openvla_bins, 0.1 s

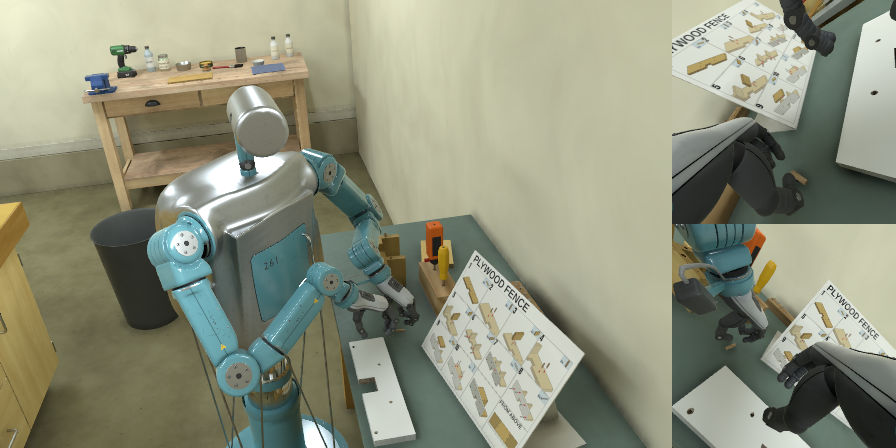R 98 265 1470, 13 87 48, 97 -20 11, 40, tips 15 19 124, 21 74 125, 4 75 126. L 177 273 1628, 8 88 48, -88 -15 44, 13, tips 17 -27 107, 18 -66 108, 6 -44 74. Base. Camera 1055, -8 -88 -47

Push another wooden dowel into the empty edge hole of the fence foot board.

128 128 128 128 128 128 108 128 128 128 128 128 128 128 128 128 129 128 128 130 143 136 27 128 128 128 128 128 128 128 128 128 128 128 128
